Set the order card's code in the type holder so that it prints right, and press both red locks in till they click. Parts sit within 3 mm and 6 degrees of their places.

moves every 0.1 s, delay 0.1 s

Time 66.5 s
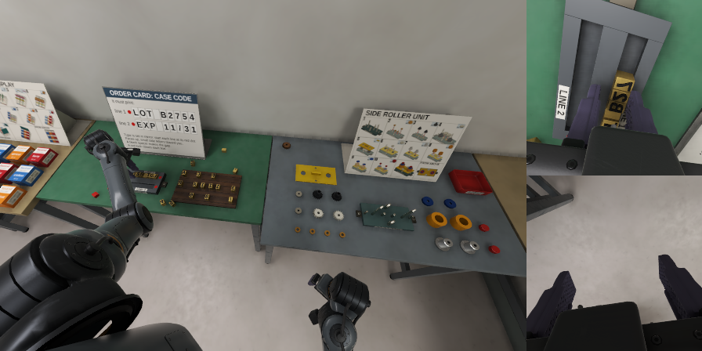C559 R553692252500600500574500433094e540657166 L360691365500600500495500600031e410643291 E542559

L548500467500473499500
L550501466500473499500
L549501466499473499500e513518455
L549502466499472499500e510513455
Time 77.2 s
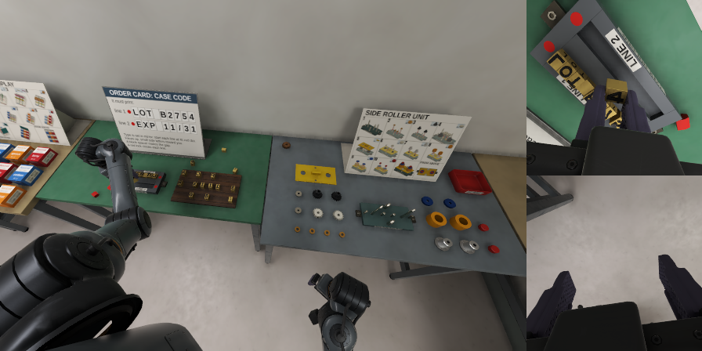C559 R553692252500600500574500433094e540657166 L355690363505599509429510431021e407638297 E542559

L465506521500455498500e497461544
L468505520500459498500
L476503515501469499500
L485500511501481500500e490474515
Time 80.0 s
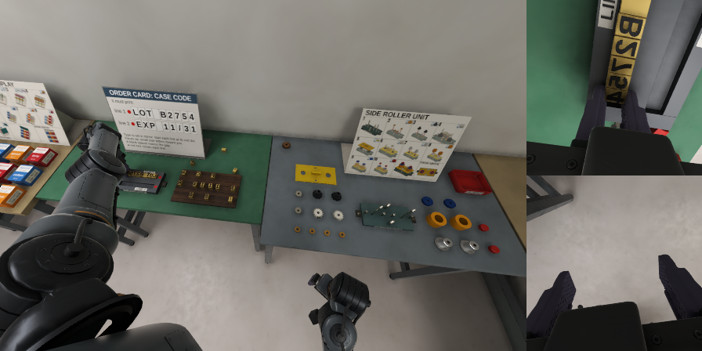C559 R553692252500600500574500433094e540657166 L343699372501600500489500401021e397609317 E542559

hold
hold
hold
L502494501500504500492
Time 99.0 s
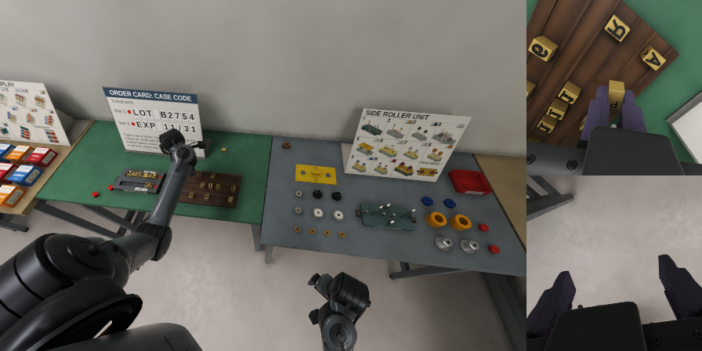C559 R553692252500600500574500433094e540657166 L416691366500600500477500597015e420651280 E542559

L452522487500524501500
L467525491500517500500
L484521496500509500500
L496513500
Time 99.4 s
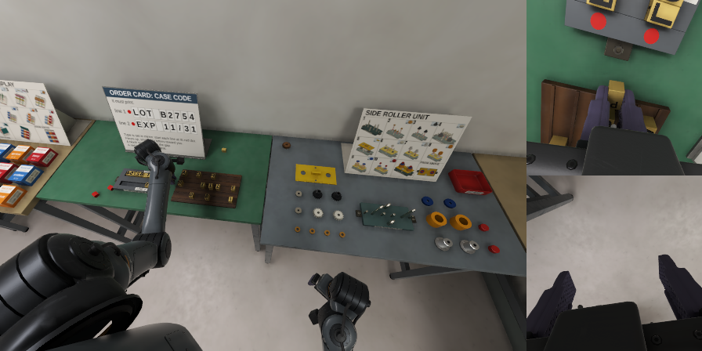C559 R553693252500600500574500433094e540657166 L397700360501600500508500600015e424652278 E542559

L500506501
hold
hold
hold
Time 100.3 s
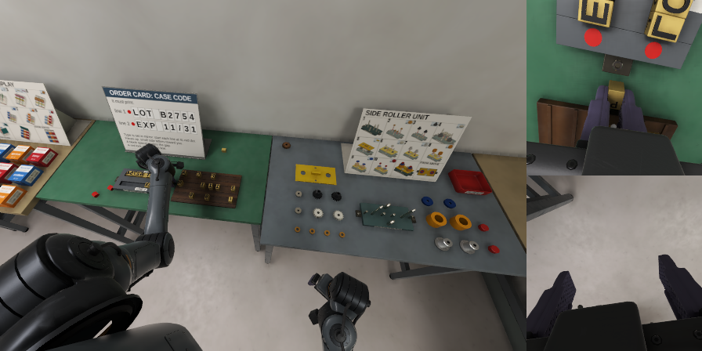C559 R553692252500600500574500433094e540657166 L397703360500600500510500600015e424652277 E542559

hold
hold
L499500501500500501494
L499498501500500507500
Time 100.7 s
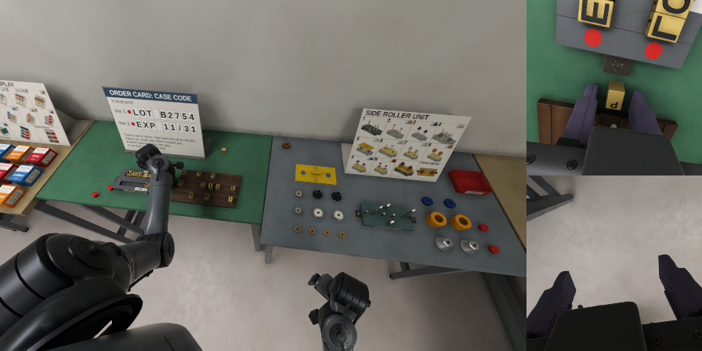C559 R553692252500600500574500433094e540657166 L397703360499600500510500600037e424652277 E542559

L499494501501500514500
L498490501503500525500
L498487501504500533500e437482491
L499489499503500529500e442476502
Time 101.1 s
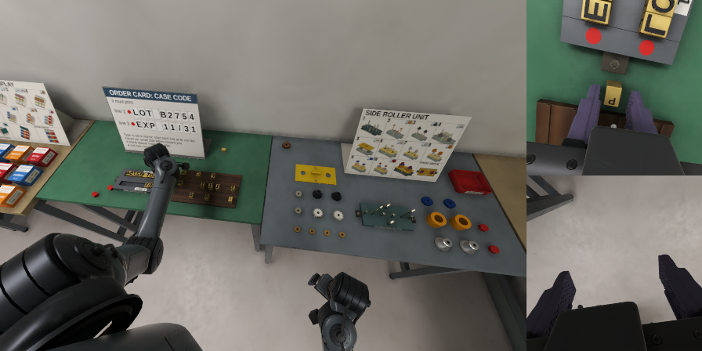C559 R554692252500600500574500433094e540657166 L396700361471596503509500600031e405648273 E542559

L499492499502500520500e461477512
L500496500501500510500e482487510
Le495496504
hold
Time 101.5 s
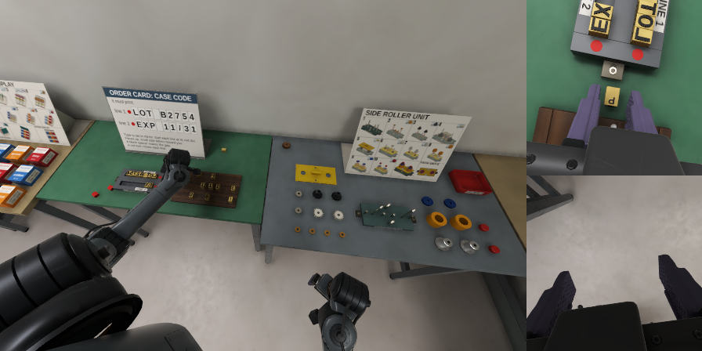C559 R554692252500600500574500433094e540657166 L396697361447585505509500600031e395642277 E542559

hold
L501504500
L501508500
L501511499
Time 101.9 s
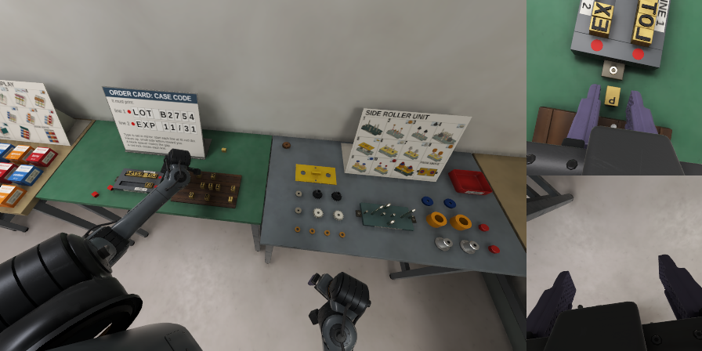C559 R553692252500600500574500433094e540657166 L396698361447585505509500600031e396643276 E542559

L501512500
L501509500500499500500
L500504500500499500469
hold
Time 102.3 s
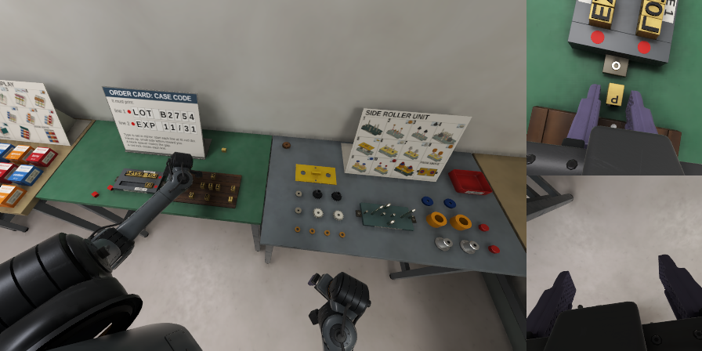C559 R554692252500600500574500433094e540657166 L396702360447585504508500600031e398644276 E542559

hold
L500500500
hold
hold
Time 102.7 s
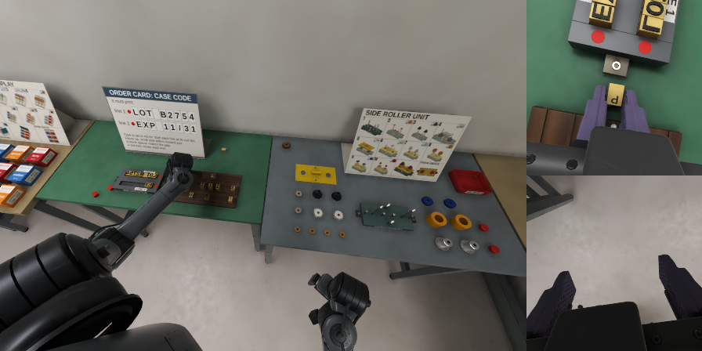C559 R553692252500600500574500433094e540657166 L396702360447585504509500600015e398644276 E542559

L500499500
L500493500
L500484500
L499475500500498498500
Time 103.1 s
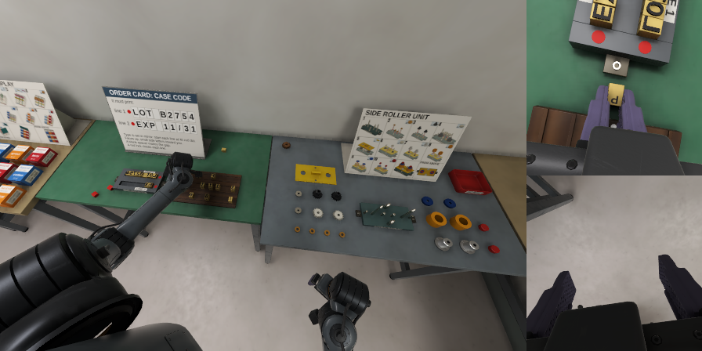C559 R554692252500600500574500433094e540657166 L396700360447585504509500600015e396643277 E542559

L499471497500495494500
L500479492500488487500
L500491488500481481500
L501499486503475476500
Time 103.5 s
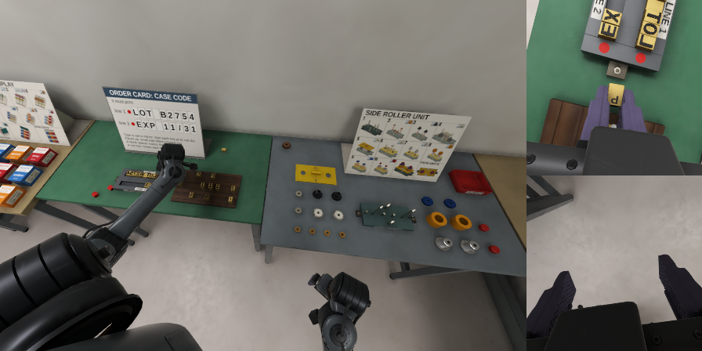C559 R553692252500600500574500433094e540657166 L396690358460592499495499600015e398645274 E542559

L500501487505473474500
L499502487508472474500
L499501489511472475500
L499500490514472476500
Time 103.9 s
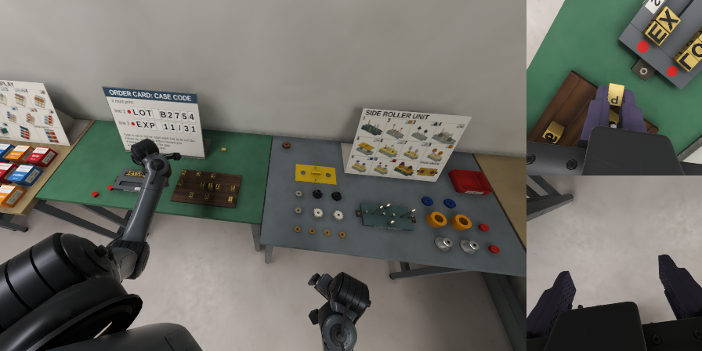C559 R553692252500600500574500433094e540657166 L396690352500600501455499589015e415653270 E542559

L498498492516472478500
L496498493519472480500
L494497494521472482500
L492496494523472484500
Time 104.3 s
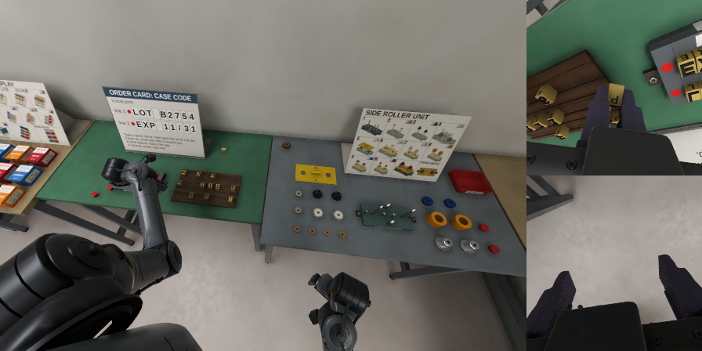C559 R553692252500600500574500433094e540657166 L395690349526591533422500562015e441654275 E542559

L490495494524472487500
L490496494524473490500
L490498494522476493500
L491506495518481496500
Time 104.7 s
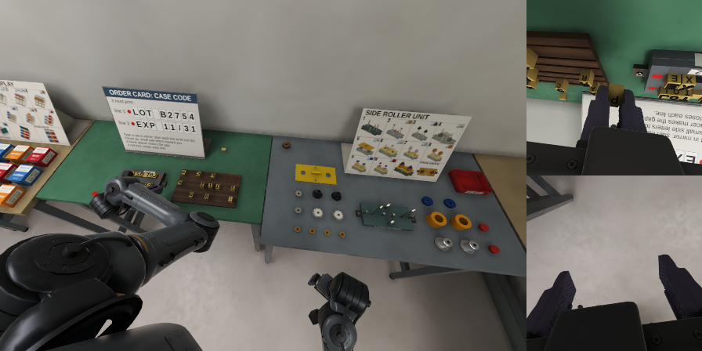C559 R554692252500600500574500433094e540657166 L391688345519566573403500526015e459638301 E542559

L492514496512487498500e482460550
L496521499506493499500e476472534
L498525500
L499521500
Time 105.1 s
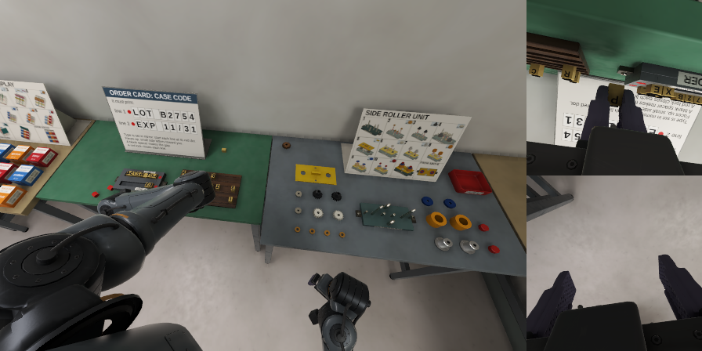C559 R553692252500600500574500433094e540657166 L389696344508553585400501509015e450625317 E542559

L499514500
hold
L500501500
hold
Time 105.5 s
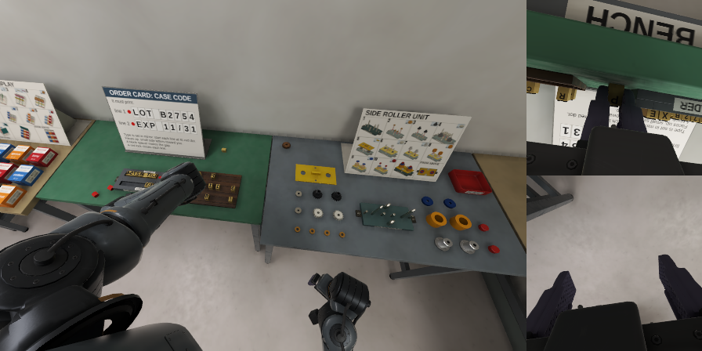C559 R553692252500600500574500433094e540657166 L389701344508553584400500509015e447624319 E542559

hold
L499501500501500500500
L499502500501500500522
L500502500
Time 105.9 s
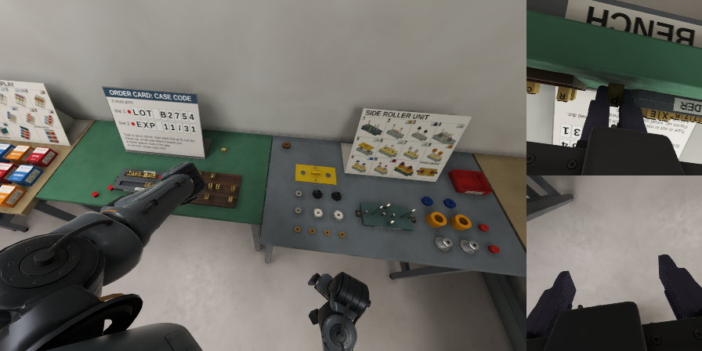C559 R553692252500600500574500433094e540657166 L389701344508552585400500509015e446624319 E542559

hold
hold
hold
hold
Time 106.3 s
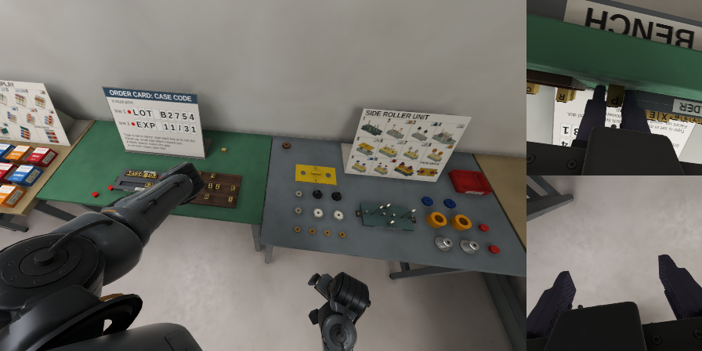C559 R554693252500600500574500433094e540657166 L389702344508552585400500509035e446624319 E542559

L499498500
L499490500499501501500
L500480499498504503500
L500474500494512508500
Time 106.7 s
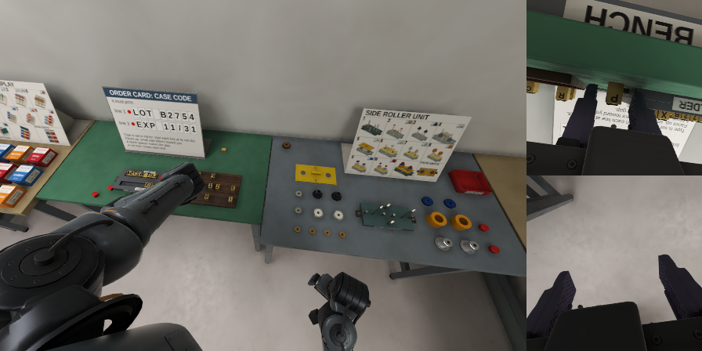C559 R553692252500600500574500433094e540657166 L389698344508553584401499510037e451626316 E542559

L501473501490521513500
L503484502486529518500
L503497501483535521500
L500503500482537523500
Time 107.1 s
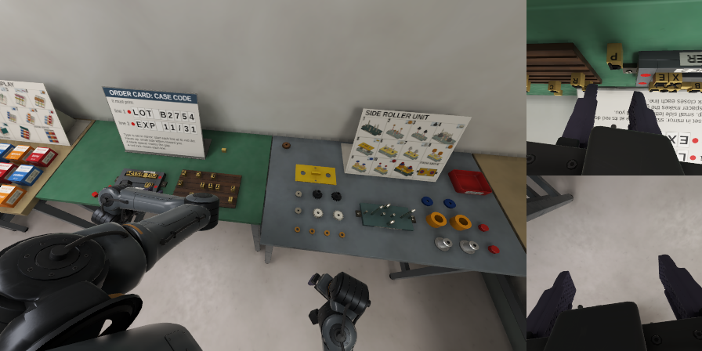C559 R554692252500600500574500433094e540657166 L390690345522571567413484546037e456645291 E542559

L499505499482537523500
L499508499481538522500
L497510499481538522500
L494509499483536522500
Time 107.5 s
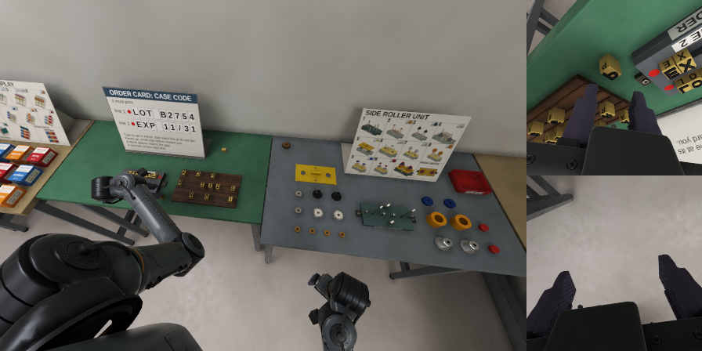C559 R553692252500600500574500433094e540657166 L389693344520595524466483593037e436656270 E542559

L494507499484534520500
L495505499487526516500
L496502500492516510500
L498500500497508504500
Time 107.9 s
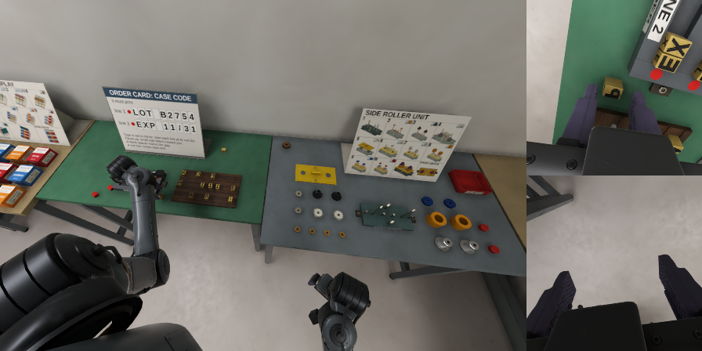C559 R553692252500600500574500433094e540657166 L388696344502600501505498600037e419655264 E542559

hold
hold
hold
L500504501500498500500
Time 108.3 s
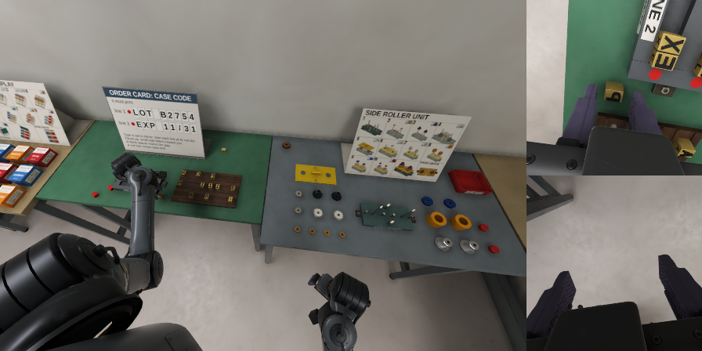C559 R553692252500600500574500433094e540657166 L387695344501600500509500600037e419655264 E542559

L500509501500497500500
L500513500500497500500
L500513500
L500509501
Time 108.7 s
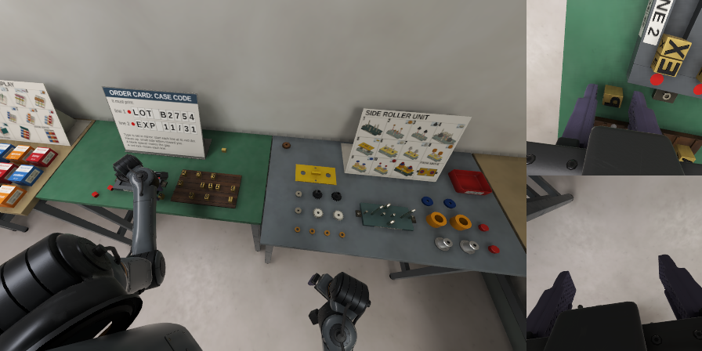C559 R553692252500600500574500433094e540657166 L387700344501600500506500600037e421655265 E542559

L500505501
L499502500
hold
hold
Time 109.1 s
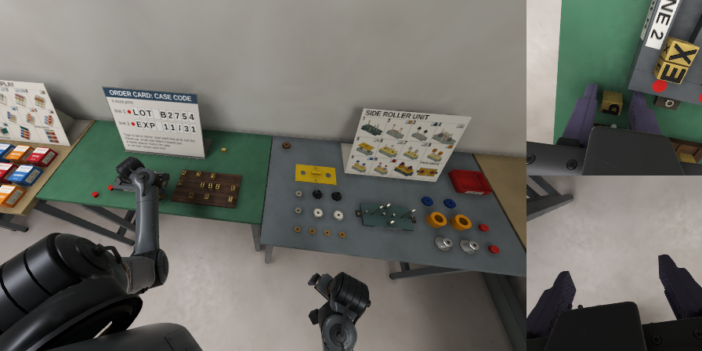C559 R553692252500600500574500433094e540657166 L387702344501600500506500600037e422655265 E542559

L500500500500500500463
hold
hold
hold
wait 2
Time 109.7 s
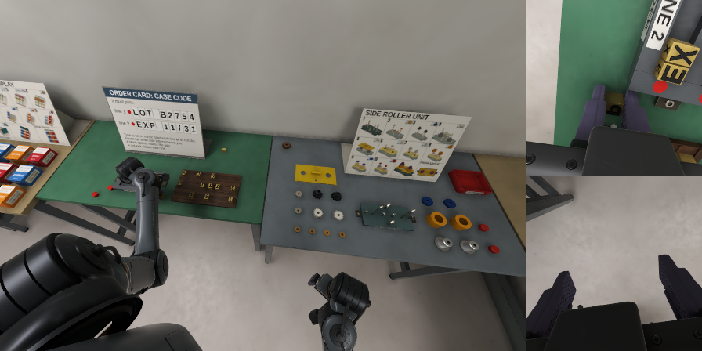C559 R553692252500600500574500433094e540657166 L387702344501600500506500600021e422655265 E542559

L500499500
L499492501
L495483503501500500500
L484478509503501500500
L472478516504502500500
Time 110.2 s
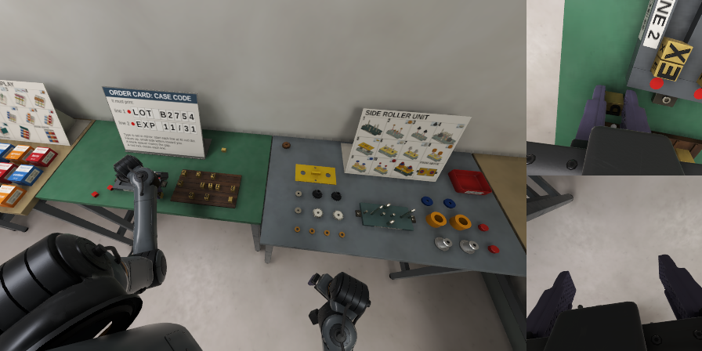C559 R553692252500600500574500433094e540657166 L385697345501600501506499600021e419654267 E542559

L462485522506503500500
L457493524507504500500
L466498519506503500500
L478500512504502500500
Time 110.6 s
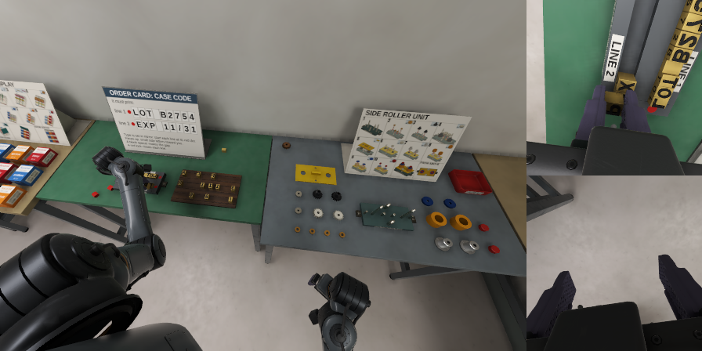C559 R553692252500600500574500433094e540657166 L369692354502599510510490599021e418651279 E542559

L490501505
L497500501
hold
hold
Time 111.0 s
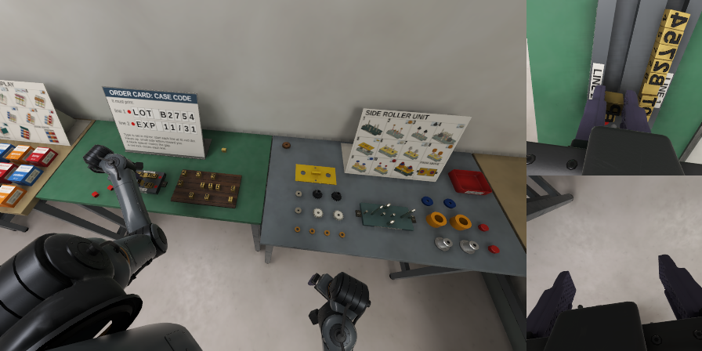C559 R553692252500600500574500433094e540657166 L365692356502599512512488599021e418650281 E542559

L501506501
L502512501
L502511500
L501507499
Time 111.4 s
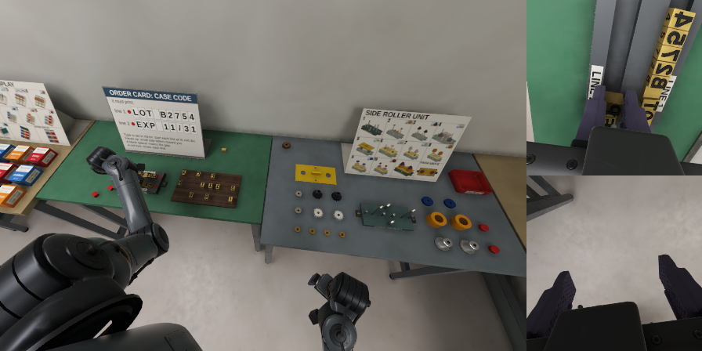C559 R554692252500600500574500433094e540657166 L366695357502599512512488599021e420650282 E542559

L500504499
L500502498
L500502499496500500500
L500503501492500501500
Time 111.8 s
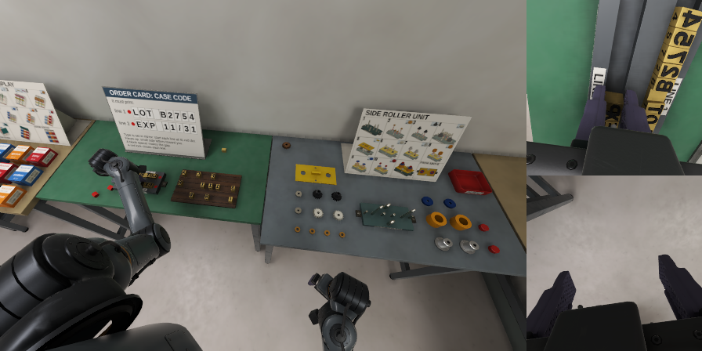C559 R554692252500600500574500433094e540657166 L366697356502599510512490599021e419650282 E542559

L500504501492500501500
L501504501494500501500
L501504501496500500500
L500502501
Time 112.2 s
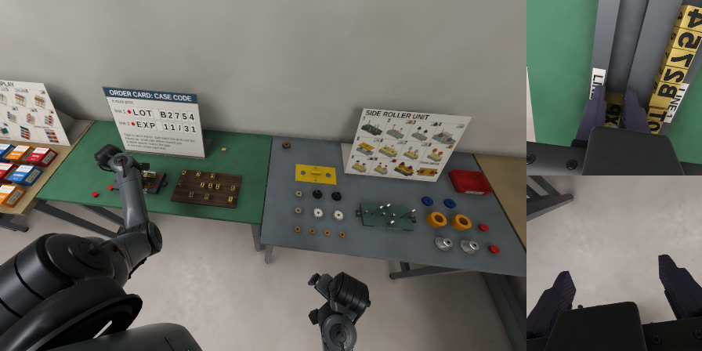C559 R554692252500600500574500433094e540657166 L366699357501600500512500599021e414648283 E542559

hold
L500501500
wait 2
L500501500500500501516
hold
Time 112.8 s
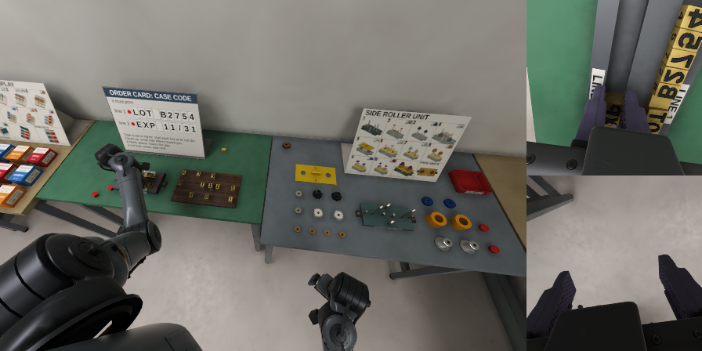C559 R553692252500600500574500433094e540657166 L366699357500600500512500599021e414648283 E542559

hold
hold
hold
hold
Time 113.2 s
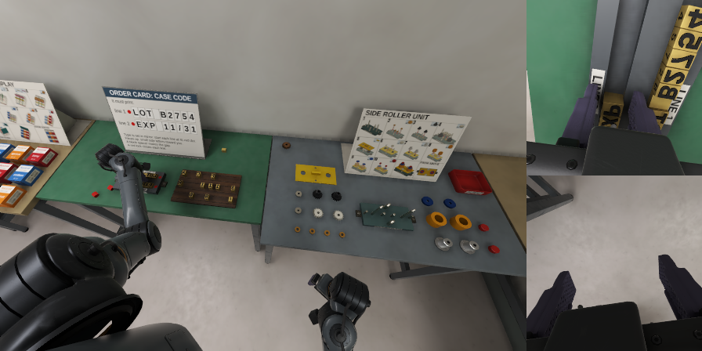C559 R553692252500600500574500433094e540657166 L366699357500600500512500599037e414648283 E542559

L502494501500499500500
L504483502500497500500
L515479505500491500500
L532485509500483500500
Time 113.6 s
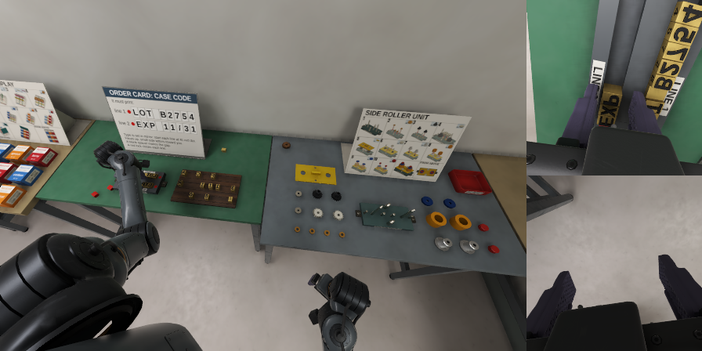C559 R553692252500600500574500433094e540657166 L369693358500600500505500600037e413648282 E542559

L549493514500475499500
L559498517500469499500
L564499519500466500500
L565499519500465500500
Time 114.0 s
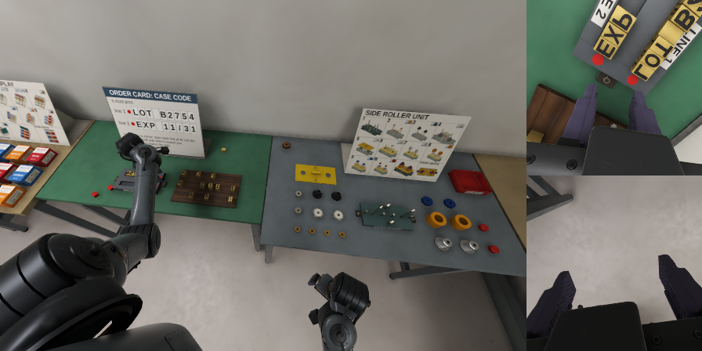C559 R553692252500600500574500433094e540657166 L393691365500600500462500593037e415648284 E542559

L565499519500465499500
L564500519500465499500
L564500519500465499500
L565499520500465500500
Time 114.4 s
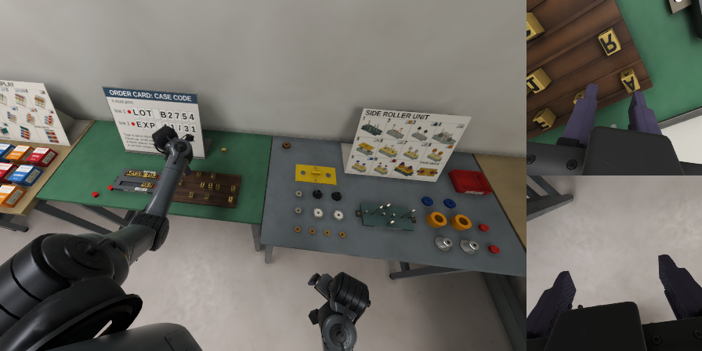C559 R553692252500600500574500433094e540657166 L422691373500600500420500560037e421646292 E542559

L563499528500467500500e539488529
L557500540500471499500e556479537
L546502549500477499500e564466543
L528507550500486500500e554458541
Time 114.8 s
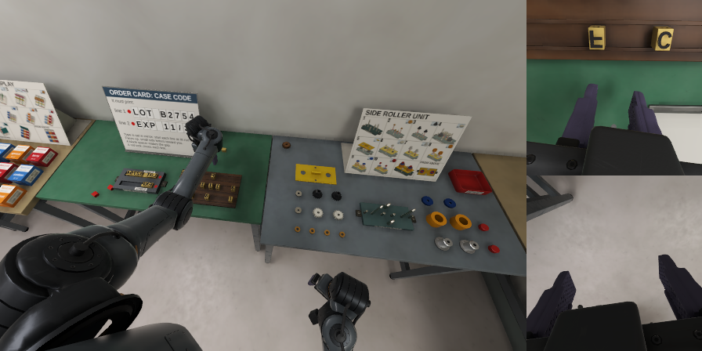C559 R554692252500600500574500433094e540657166 L447692392500600499402500518037e443636309 E542559

L517513548500493501500e533454538
L510511540501497500500e514454534
L506504531
L503501518
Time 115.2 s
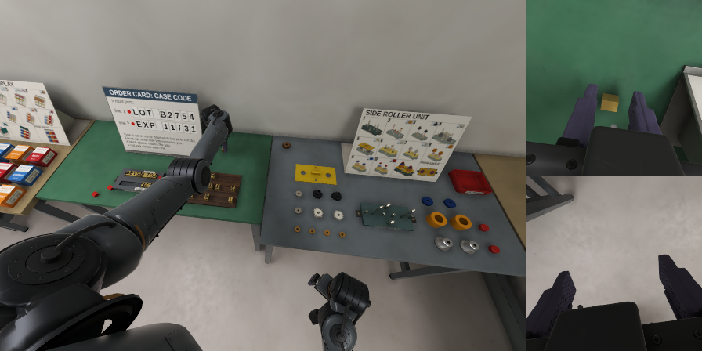C559 R553692252500600500574500433094e540657166 L451695407500600499401500514037e452615324 E542559

hold
hold
L500502500
hold
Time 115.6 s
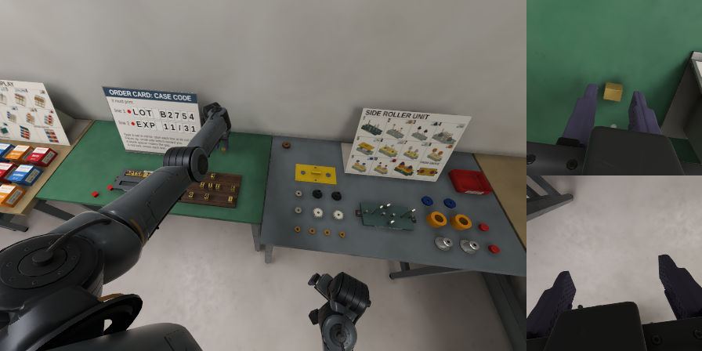C559 R553692252500600500574500433094e540657166 L452695408500600500401500514037e451613326 E542559

hold
L499505500500499500500
L499511499
L500513500500499500500
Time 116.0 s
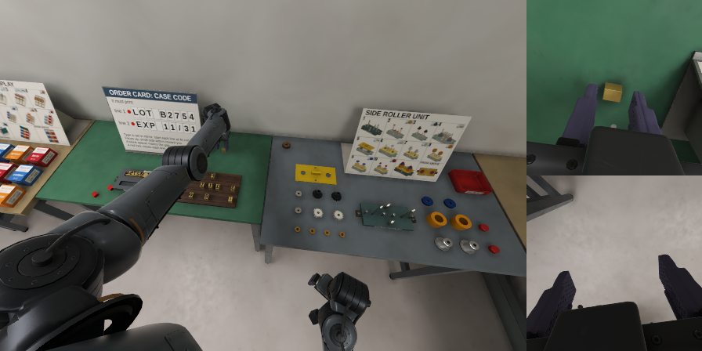C559 R553692252500600500574500433094e540657166 L451698408500600500401500513037e450612326 E542559

L501513500
L500509501
L500505501501500500463
L500502500e499505498
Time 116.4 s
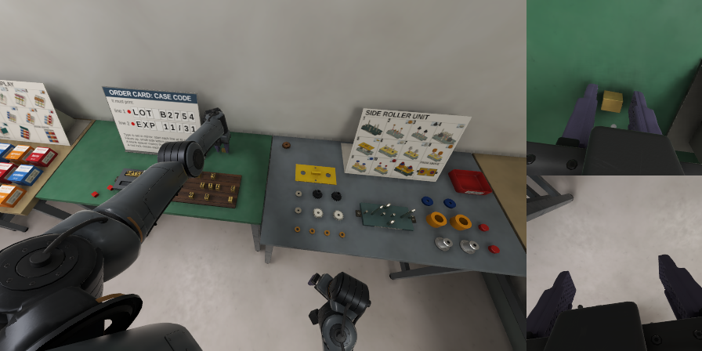C559 R553692252500600500574500433094e540657166 L451701409500600500401500512037e449610327 E542559

L501501499500500499500e499504498
Le499501500
hold
hold
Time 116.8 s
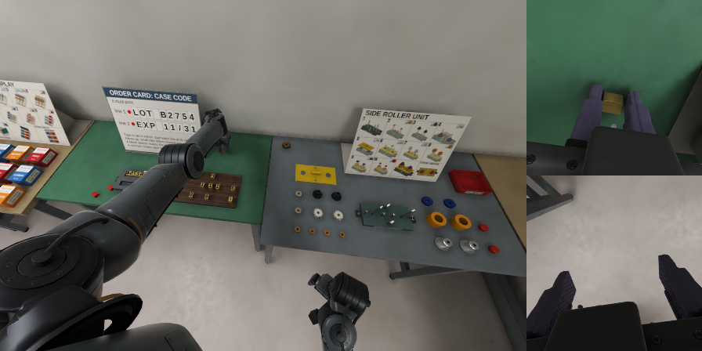C559 R553693252500600500574500433094e540657166 L451702408501600500401501512021e448611327 E542559

L500500500
hold
L500499501
L499491501
L499482500500500501500
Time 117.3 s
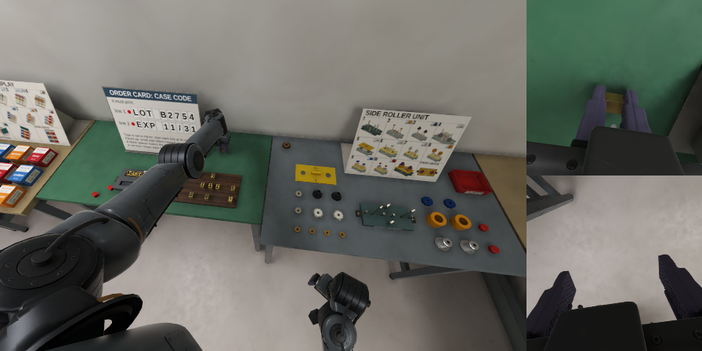C559 R553693252500600500574500433094e540657166 L451701409501600500401501512021e449611327 E542559

L500472497
L499468491e508521486
L497476476e500536477
L493489460499501500500
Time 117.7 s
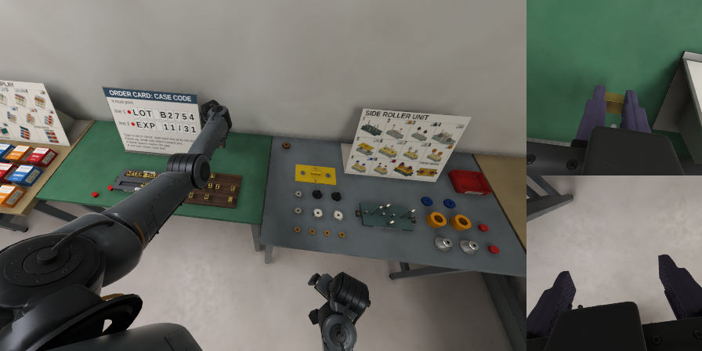C559 R553693252500600500574500433094e540657166 L450689404500600501401500512021e452621320 E542559

L484498449499506500500
L474500445500511501500
L460501450500519501500e437539454
L448502459500526501500e447530452
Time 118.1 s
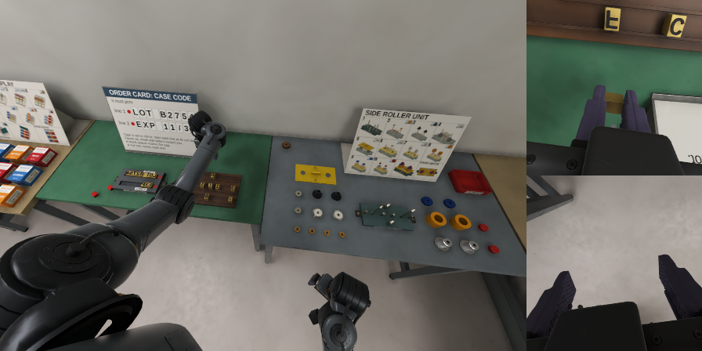C559 R553692252500600500574500433094e540657166 L440688382499600502404499529021e431641302 E542559

L440501469501530502500e462520460
L439500478502531502500
L439500484502531502500
L439500485502530502500
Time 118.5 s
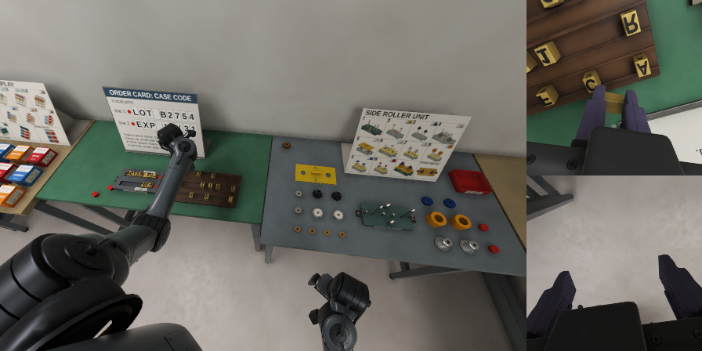C559 R553692252500600500574500433094e540657166 L413688371499600505427496568021e419648287 E542559

L439500484502530502500
L440500483502531502500
L440501484502531503500
L441501484502531503500
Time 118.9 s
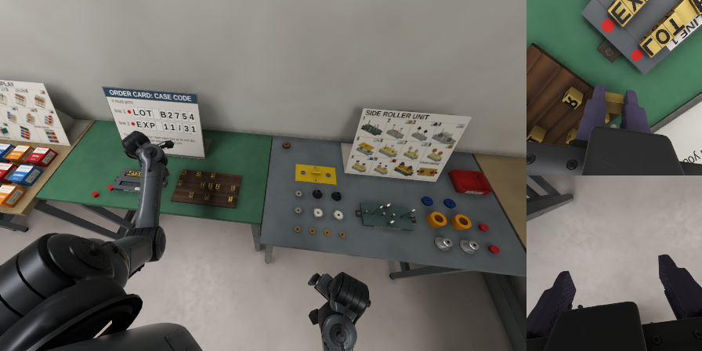C559 R553692252500600500574500433094e540657166 L387688364500600509465492593021e418650280 E542559

L442504485502530502500
L446509486502528502500
L459510489502521502500
L474508493501514501500
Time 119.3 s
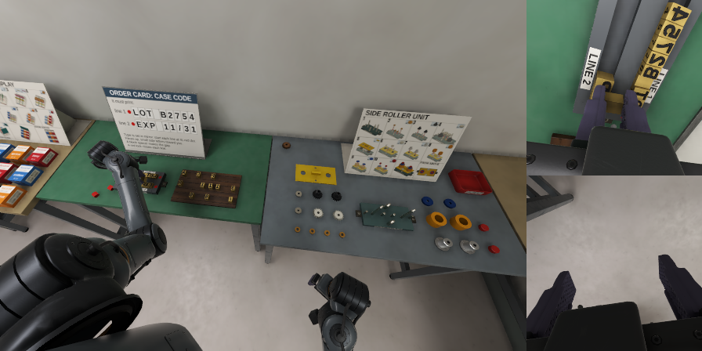C559 R553693252500600500574500433094e540657166 L364691358501599512505488599021e418649282 E542559

L487504497501507501500
hold
L501500500500500500500
hold
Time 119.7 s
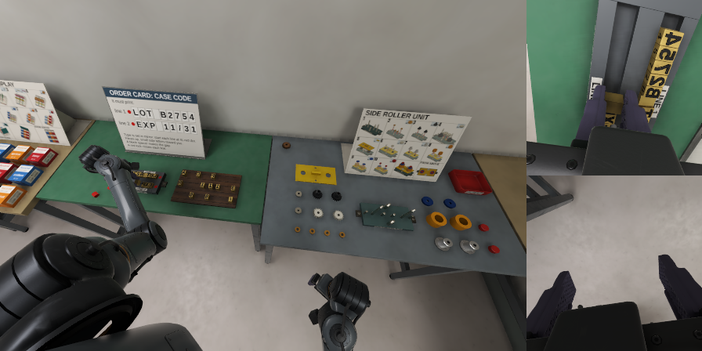C559 R554692252500600500574500433094e540657166 L361692357501599513511487599021e418649283 E542559

L500500501
L501504501
L502509501
L502511500
